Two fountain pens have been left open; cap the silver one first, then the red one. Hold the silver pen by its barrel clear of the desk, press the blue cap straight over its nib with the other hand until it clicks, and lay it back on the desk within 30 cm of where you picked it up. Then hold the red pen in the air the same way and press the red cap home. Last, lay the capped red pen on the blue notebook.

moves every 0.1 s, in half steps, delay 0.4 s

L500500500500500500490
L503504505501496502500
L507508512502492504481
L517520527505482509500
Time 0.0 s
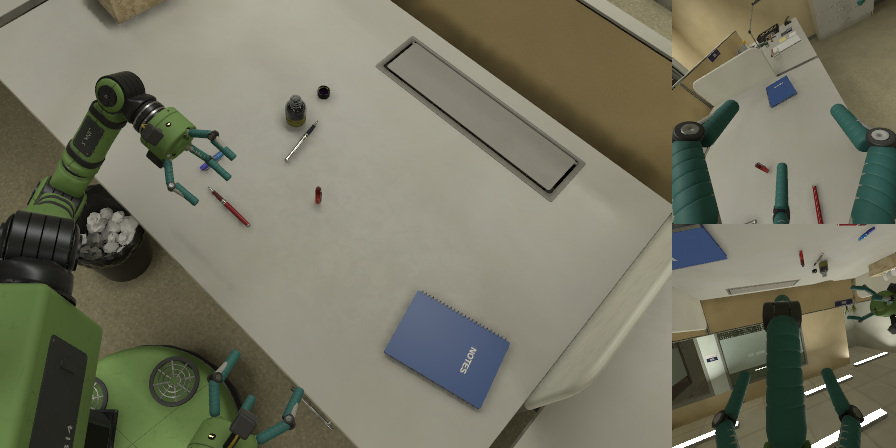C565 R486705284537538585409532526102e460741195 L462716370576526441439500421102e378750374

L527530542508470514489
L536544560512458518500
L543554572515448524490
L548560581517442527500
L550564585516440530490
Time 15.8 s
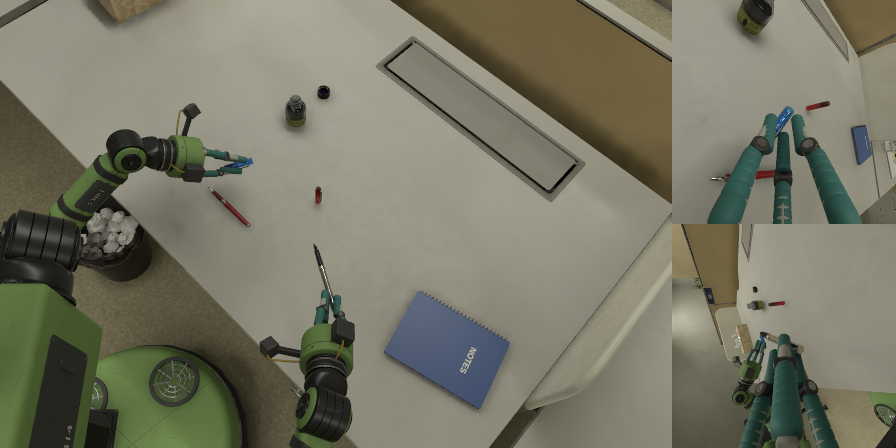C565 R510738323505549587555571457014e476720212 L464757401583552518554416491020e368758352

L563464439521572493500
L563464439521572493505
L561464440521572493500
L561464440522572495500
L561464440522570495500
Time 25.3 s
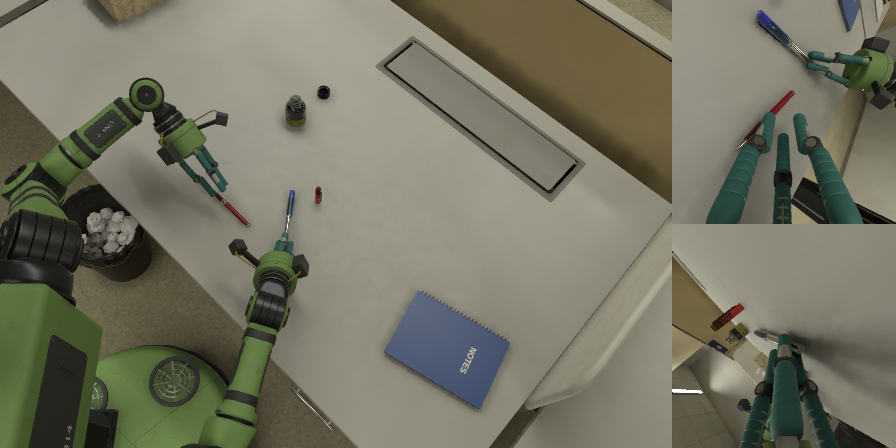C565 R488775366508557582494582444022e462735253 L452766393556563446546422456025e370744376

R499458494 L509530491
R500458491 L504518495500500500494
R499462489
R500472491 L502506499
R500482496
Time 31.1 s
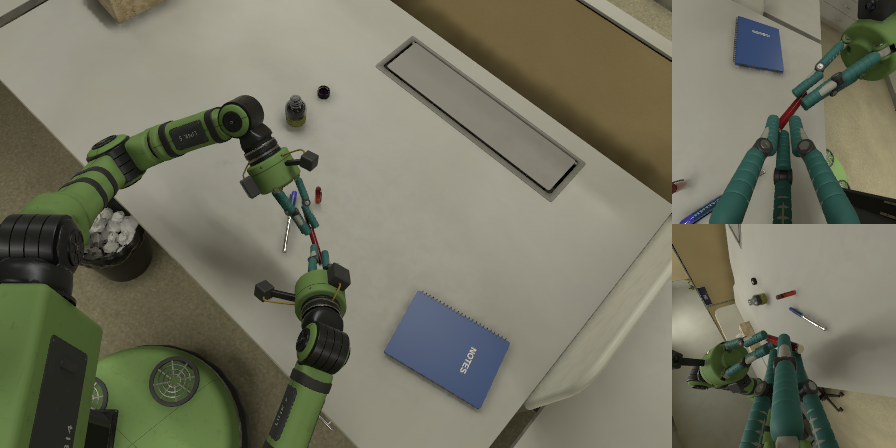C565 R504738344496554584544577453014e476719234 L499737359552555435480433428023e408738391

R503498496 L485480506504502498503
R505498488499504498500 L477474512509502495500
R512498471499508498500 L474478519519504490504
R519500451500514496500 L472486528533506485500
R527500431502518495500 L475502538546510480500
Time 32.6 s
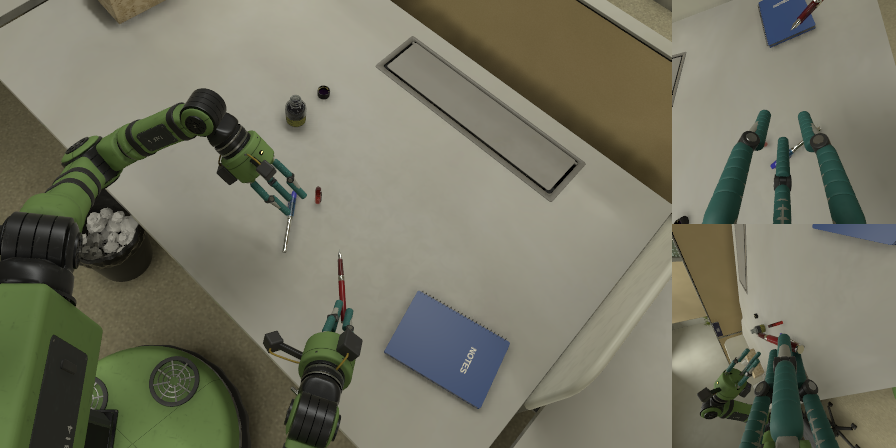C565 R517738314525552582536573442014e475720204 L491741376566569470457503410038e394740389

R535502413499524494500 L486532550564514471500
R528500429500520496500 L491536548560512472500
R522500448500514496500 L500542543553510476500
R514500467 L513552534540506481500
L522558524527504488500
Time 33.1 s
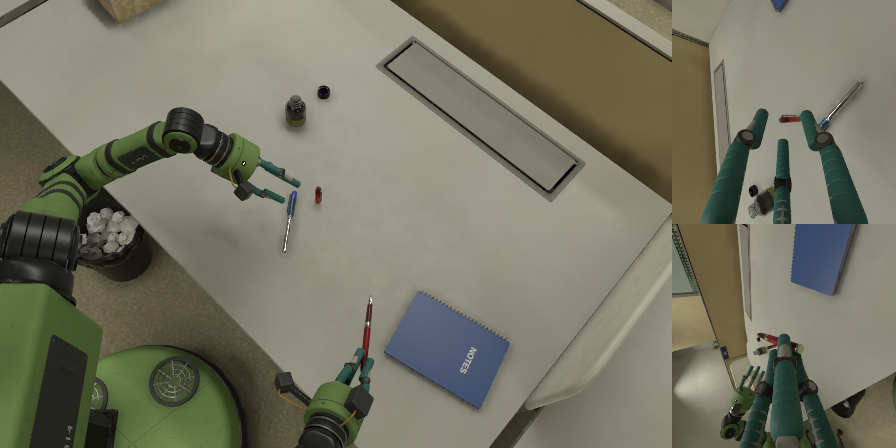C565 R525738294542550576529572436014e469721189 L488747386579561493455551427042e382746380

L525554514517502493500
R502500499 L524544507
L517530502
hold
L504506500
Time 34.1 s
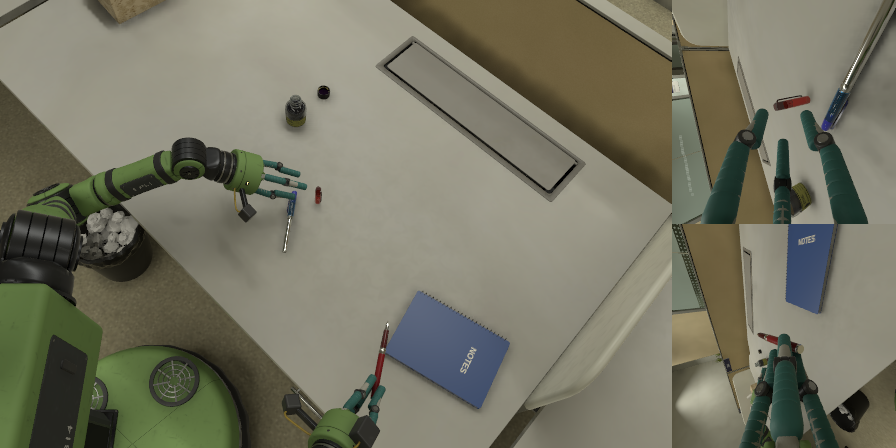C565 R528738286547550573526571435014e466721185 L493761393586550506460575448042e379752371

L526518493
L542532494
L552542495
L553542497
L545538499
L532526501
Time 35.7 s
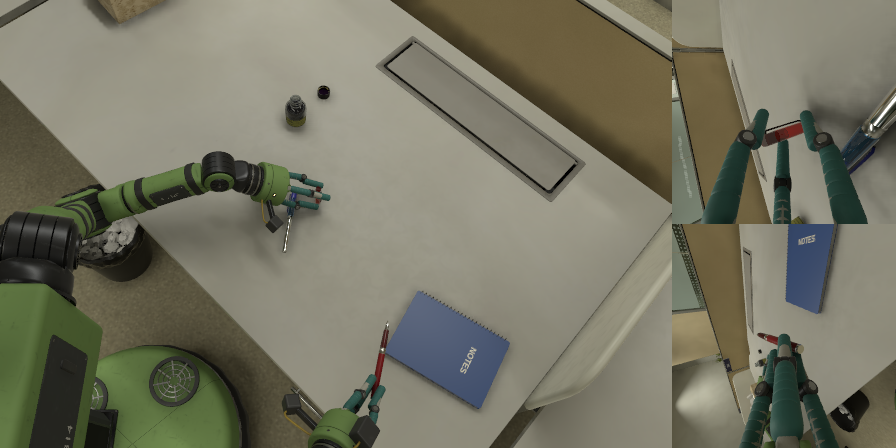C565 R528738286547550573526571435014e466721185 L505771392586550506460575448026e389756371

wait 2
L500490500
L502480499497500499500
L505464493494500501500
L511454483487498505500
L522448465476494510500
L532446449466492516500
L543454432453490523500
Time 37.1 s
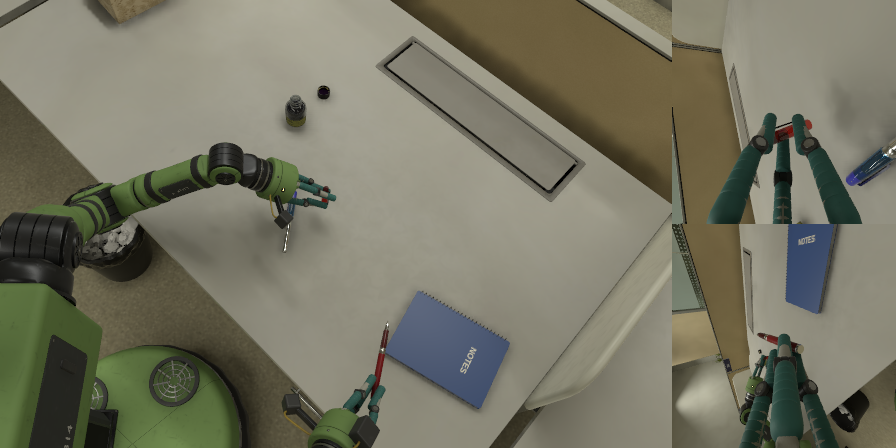C565 R528738286547550573526571435014e466721185 L510759383581559498456558431021e404755375

L555466412438488528500
L555464412438488528500e605484462
L554464410440488528500e600484454
L554464410440486528500e593484448
L554464410440486528500e584480446
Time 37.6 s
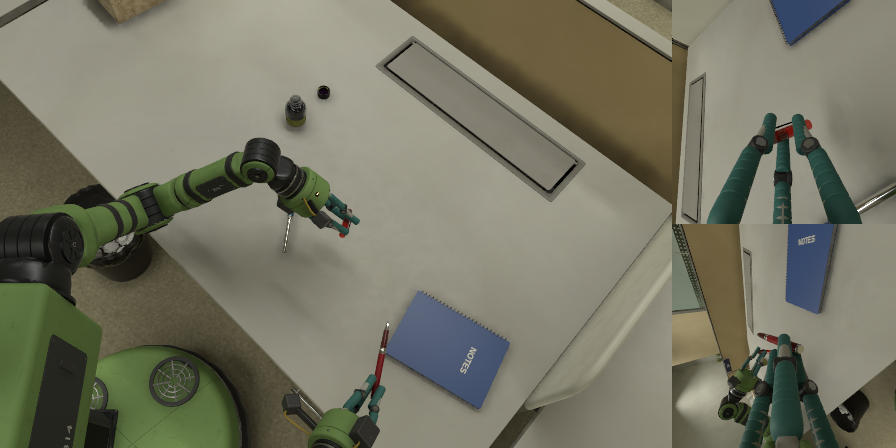C565 R528738286547550573526571435014e466721185 L521753365569569476456513411021e427752372

L553464413440486528500e577478445
L551466414443488526500e567480444
L544468417447490524500
L535476425458490518500
L523480438469492514500
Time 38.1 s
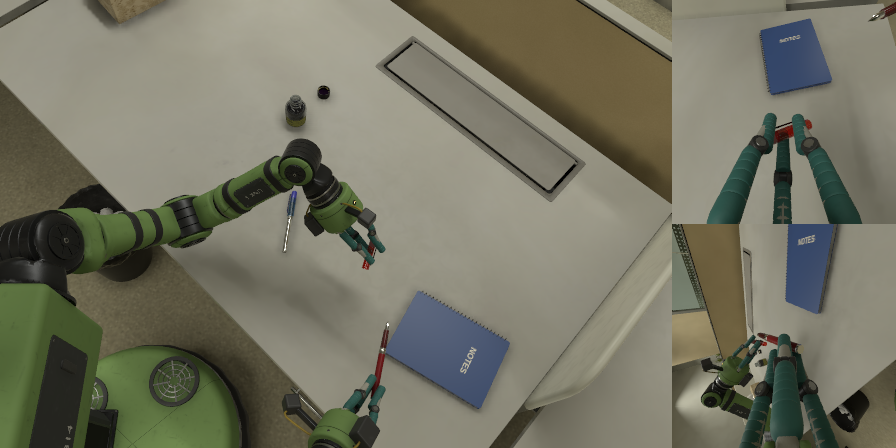C565 R528738286547550573526571435014e466721185 L533746347558566453467466412021e445748362

L511488453481496508500
L504494469
hold
L499500494
hold
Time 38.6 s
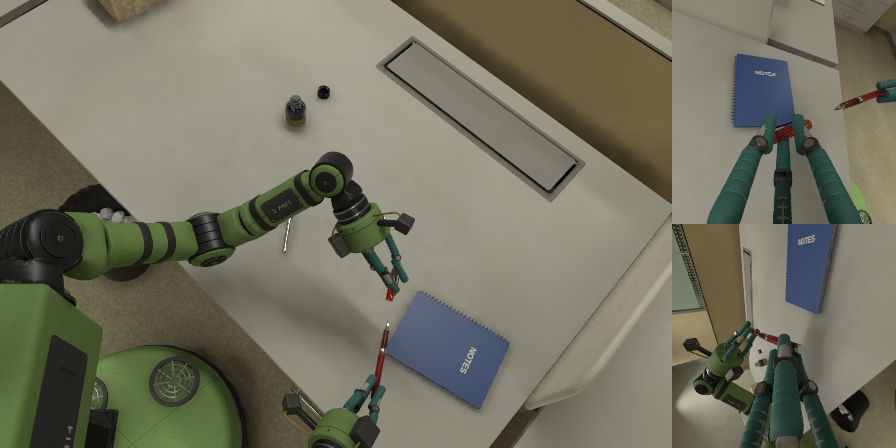C565 R528738286547550573526571435014e466721185 L540740331553557437480436426021e454746353

hold
L498498496502500499500
L496496493504500498500
L494494489504500495500
L492494486504500495500
L491496482504500495500
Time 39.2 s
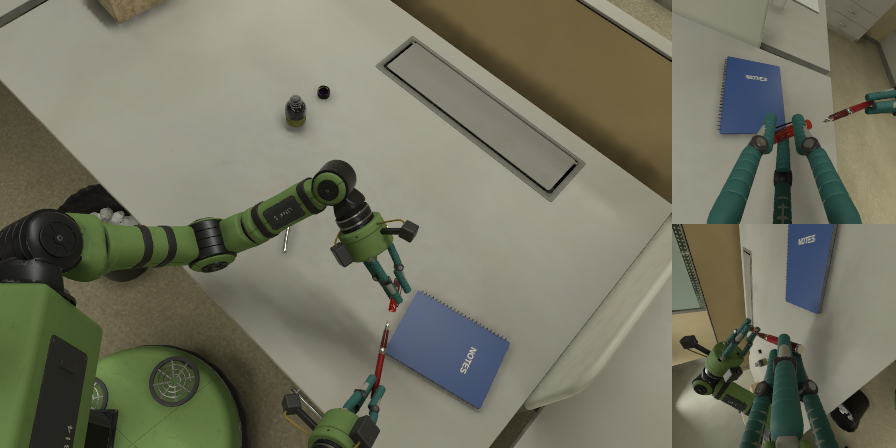C565 R528738286547550573526571435014e466721185 L540739328552556435481434427021e454747352

L492498477
L492500472
L493500470e499508480
L493500470
L494500472
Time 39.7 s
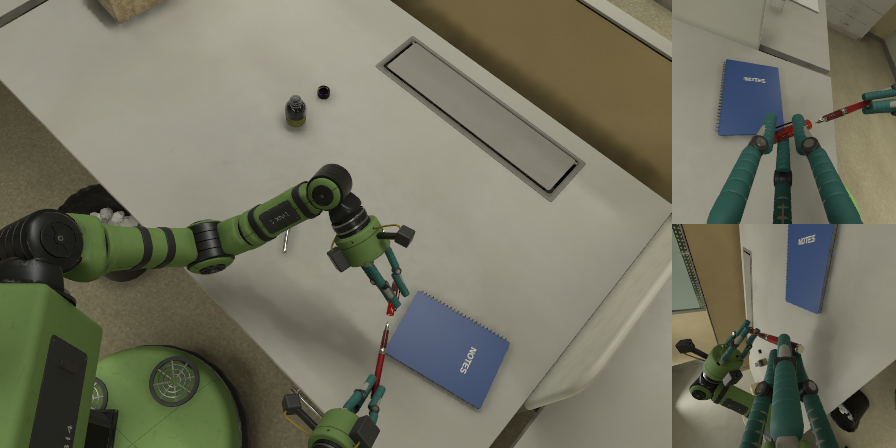C565 R528738286547550573526571435014e466721185 L539739325554556437479437425021e453748351

L494502476
L496502480
hold
L499500494
hold
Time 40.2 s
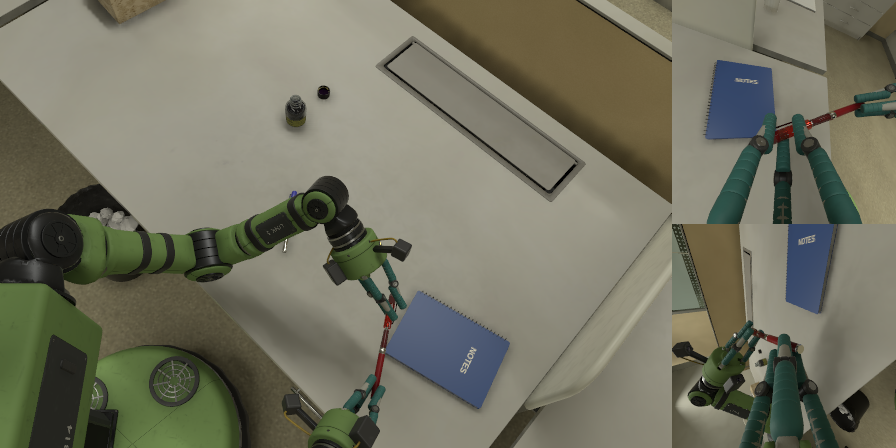C565 R528738286547550573526571435014e466721185 L537738319554556437479437425021e452750348

hold
R500500500500502500490 L499500494
L497500486
L496500475
L494500467
L493500465
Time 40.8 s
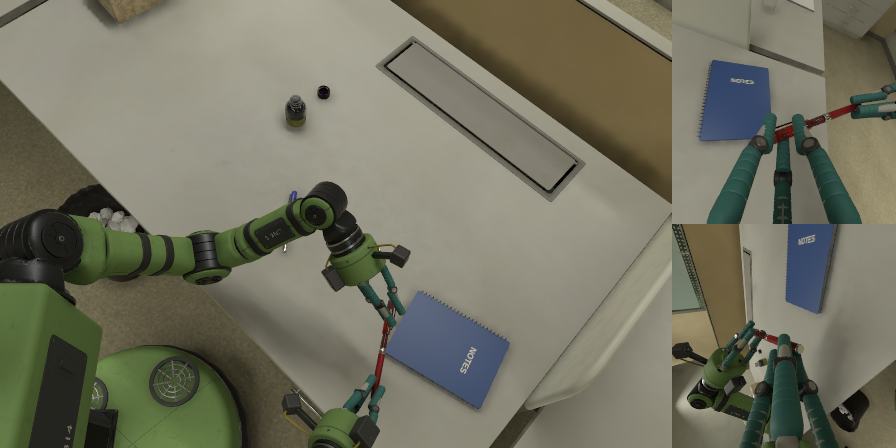C565 R528738286547550573526571435014e466721185 L537739318554556437479437425021e452750347

L493502465
L493500470
L495500473
L495500478
hold
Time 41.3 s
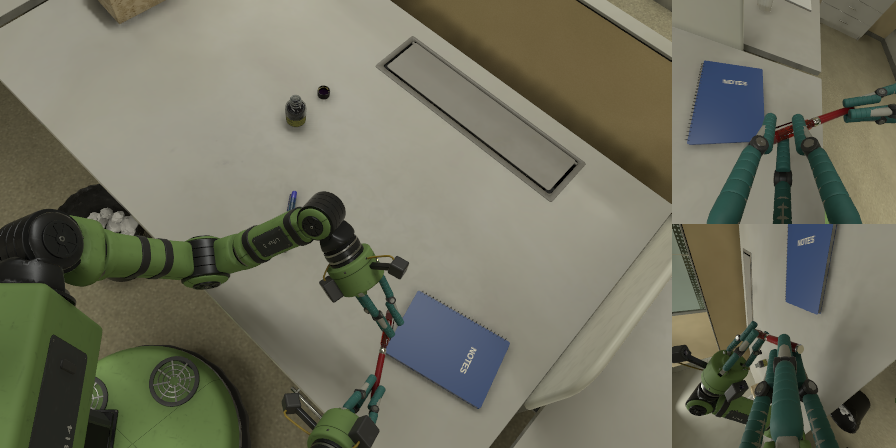C565 R528738286548550572526571434013e466721185 L536739312554556437479437425021e451751344

L498500492
L499500498
hold
hold
hold
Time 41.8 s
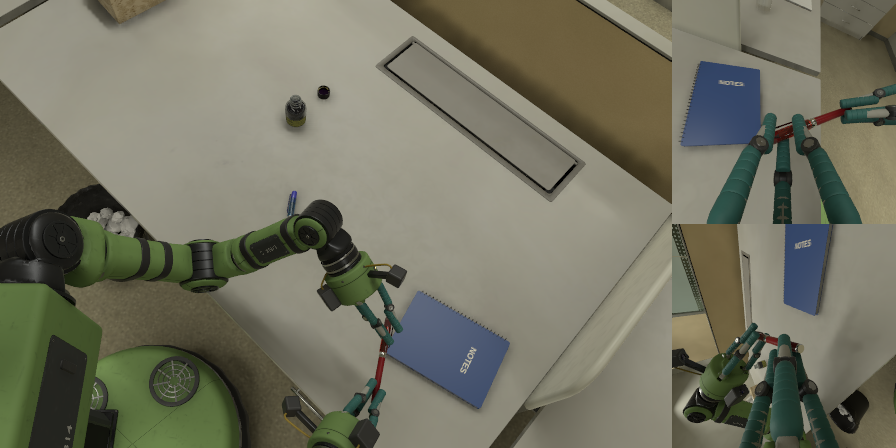C565 R528738285548551571525570433013e466721184 L536739310555557438479438424021e451752343

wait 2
R498498508502498499505 L499502503e502500495
L501502511
hold
R499500503 L502500508
hold
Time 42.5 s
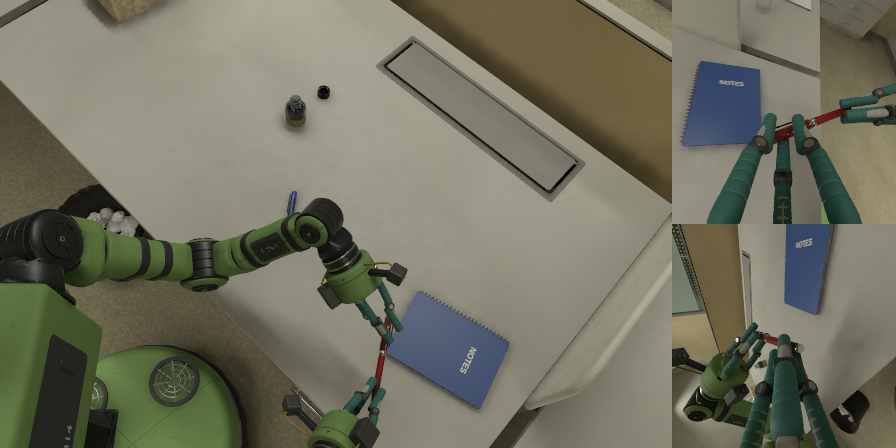C565 R528738286548550572525571434013e466721185 L536739311554556438479438425021e451752344

hold
hold
hold
L501500502500500500515
hold
hold
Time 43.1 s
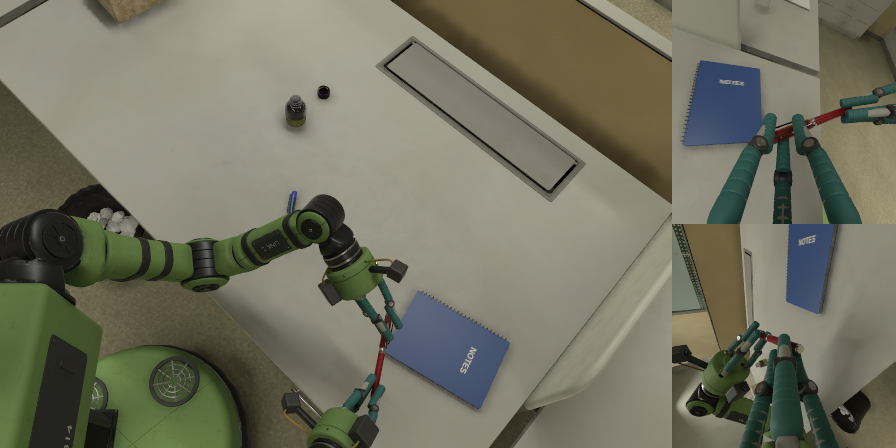C565 R528738287548549573526571435014e466721185 L536739312553556437478437426021e451752344

hold
L497498504
L493494508
R506504503501504502500 L484484517
R514510509503510505500 L477474528
R526522520508522511500 L468462538
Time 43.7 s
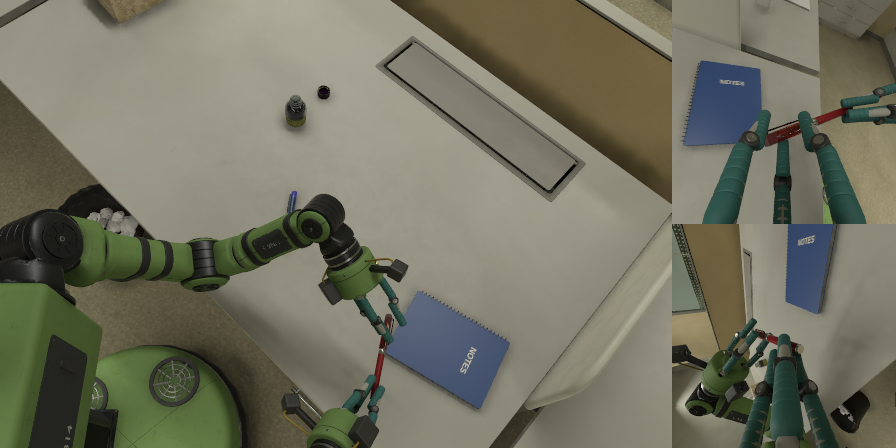C565 R528738286548550572526571434014e466721185 L536739312553556437478437426036e451751344

R542534532514536518500 L461452546
R557546542518548525500 L457446550e495484555
R567554548520558528500 L456444553e490476575
R572558550521562532500 L461448546e487472582
R573560552523564531500 L469460535e487474568
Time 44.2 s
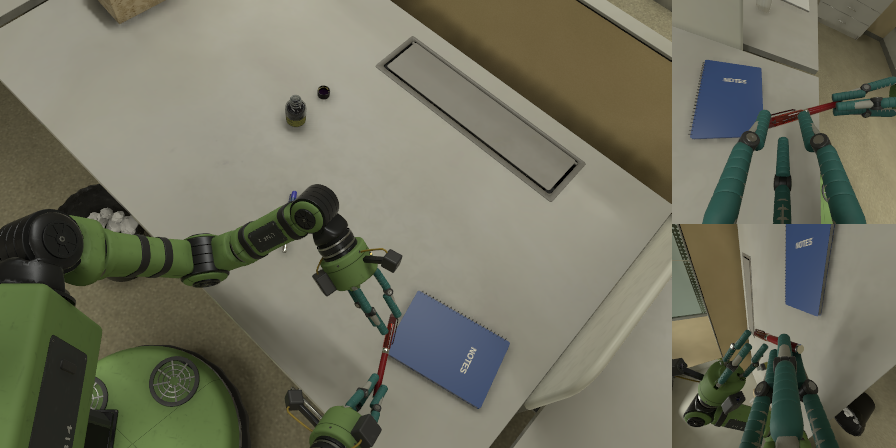C565 R530740288551550570519573435014e467724189 L532734317554556437479437425036e451751348

R572560550523564531500 L480474522e490480544
R569560549523564531500 L490486510
R564560548520560528500 L497494504500500500500
R555562543518554525500e504486614
R542558532512540518500e507474585 L500500500
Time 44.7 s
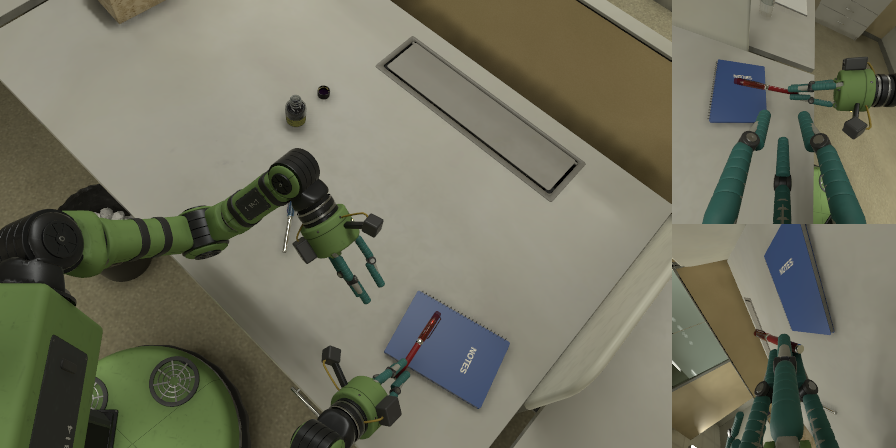C565 R544751298565553554478582447014e469734212 L524724326554556437479437425036e449746362

R526544520510526510500e507476551
R514530509506514506500e504484525
Re501494511
hold
hold
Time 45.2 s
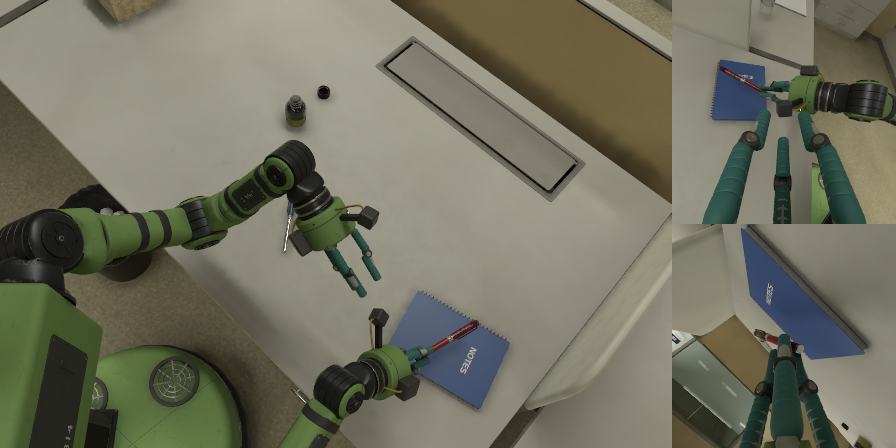C565 R556763307572560535448580471014e470733233 L523723327554556437479437425036e449745363

hold
R500512500
R500522500e500500500
R500532500
R500532500
R501526497e502496499
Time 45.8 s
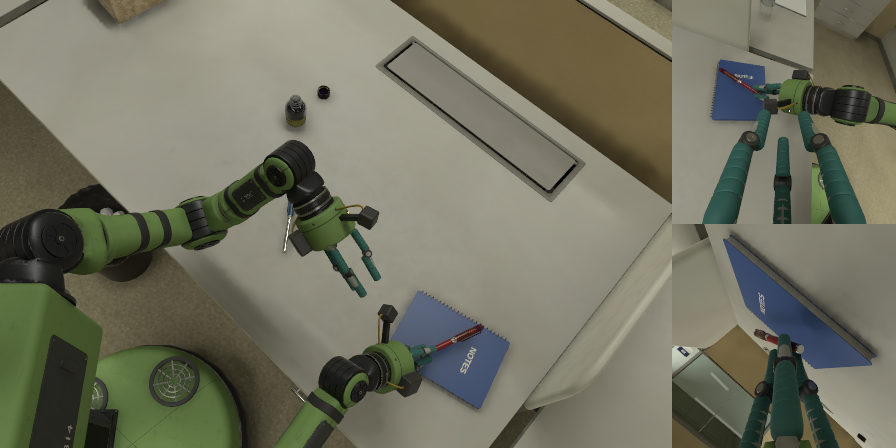C565 R557766307572560534445580475014e470732235 L523723327554556437479437425036e449745363

R500516500e505492497
hold
hold
R500502500
hold
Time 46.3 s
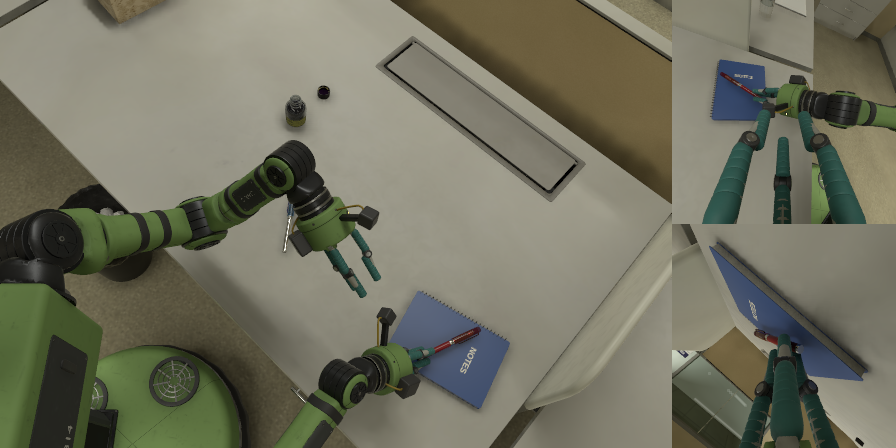C565 R557772307572560534445580475014e470732235 L523723327554556437479437425037e449745363

hold
hold
R500502500500500500510
R500502500500500500506
hold
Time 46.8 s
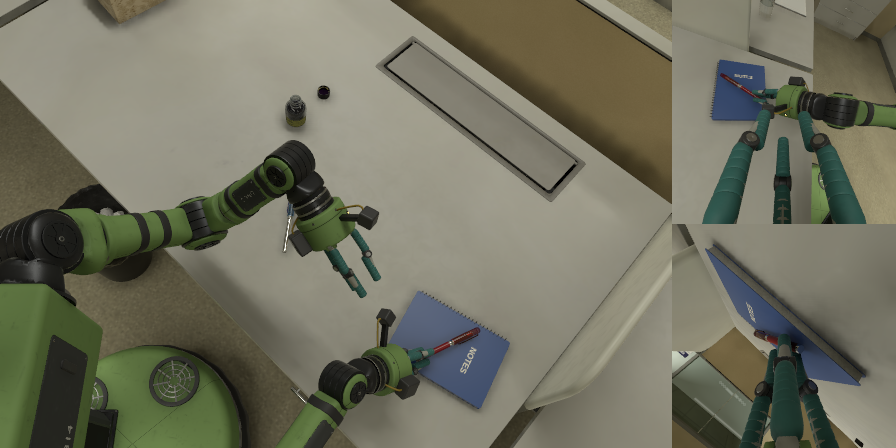C565 R557772307573560534445580475014e471731235 L523723327554556437479437425036e449746363

hold
R499502498498500501504
R499496498
R499486498498500501514e507488492
R494468494e510486481
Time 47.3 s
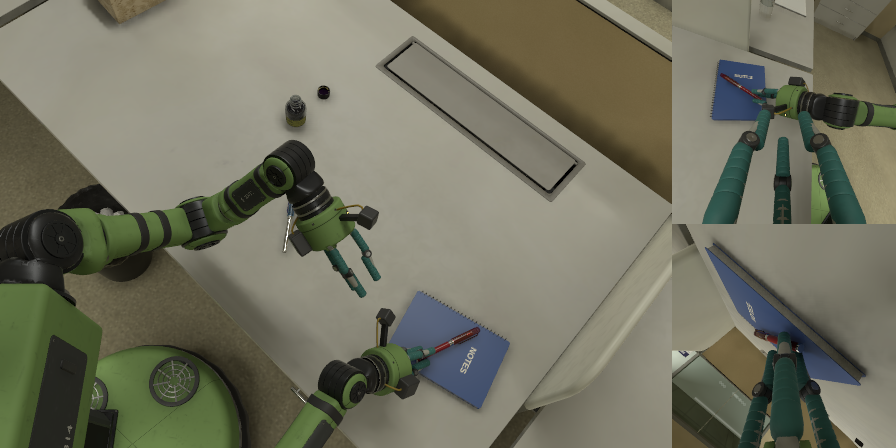C565 R557772307573560534446580475019e471731235 L523723327554556437478437425036e449746363

R486448491500500500518e513482468
R475422486
R465410480
R457408475
R456414473
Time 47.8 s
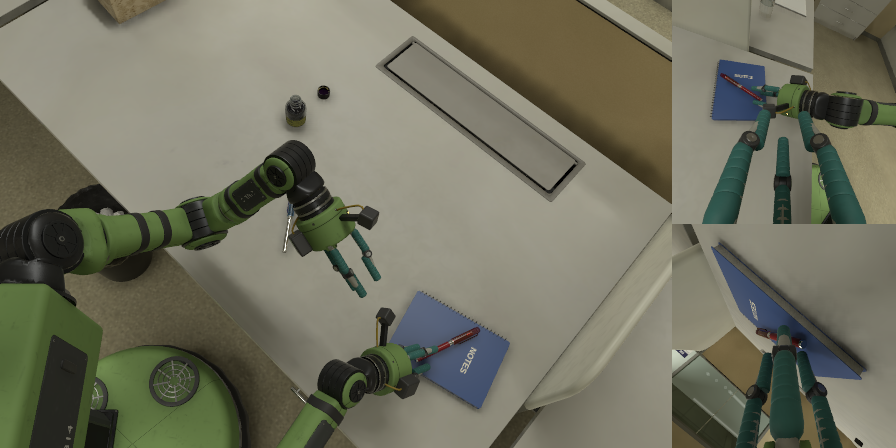C565 R556768307573560533445580475045e472729232 L523723327554556437479437425036e449745363

R463432477
R473452483
R484472491
hold
hold
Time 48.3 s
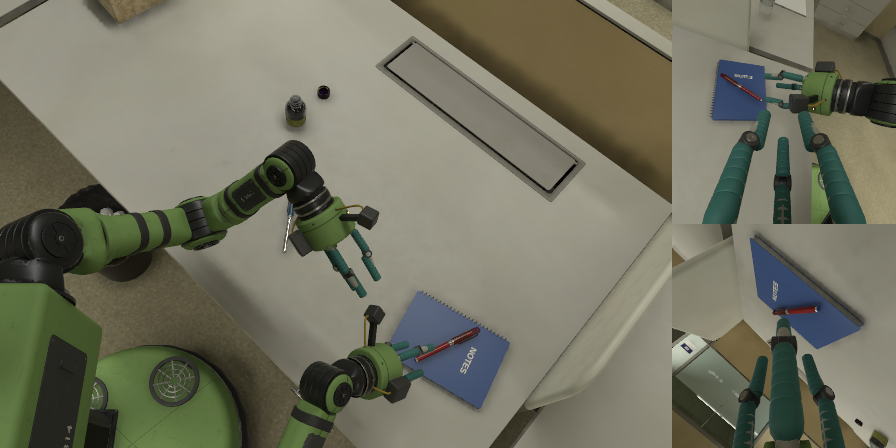C565 R548751302573560534446580475051e475726221 L523723327554556437478437425036e448745362

hold
hold
hold
hold
hold
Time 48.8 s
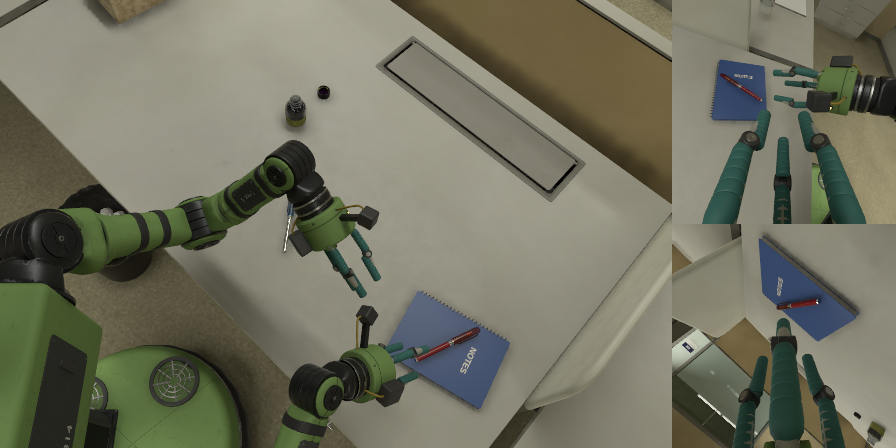C565 R546747301573560534446580475051e475725219 L523723327554556437479437425036e448745362

hold
hold
hold
hold
hold
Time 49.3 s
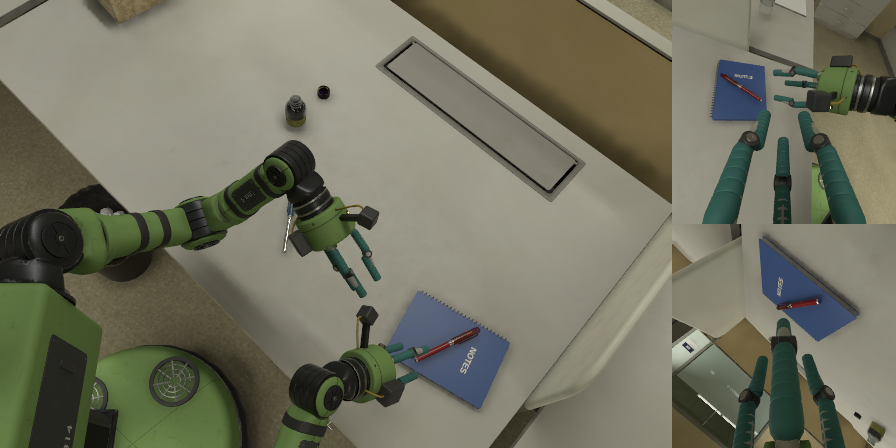C565 R546747301573560533446580475051e475725219 L523723327554556437479437425036e448745362

hold
hold
hold
hold
hold
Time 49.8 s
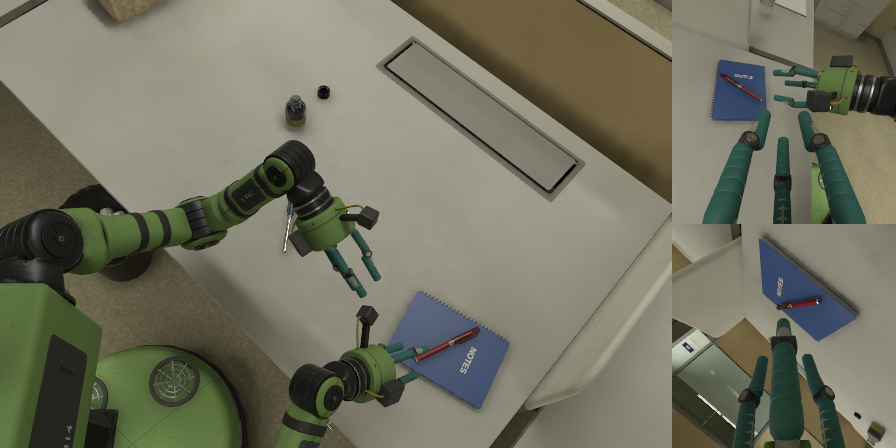C565 R546747301573560533446580475051e475725219 L523723327554556437479437425036e448745362

done
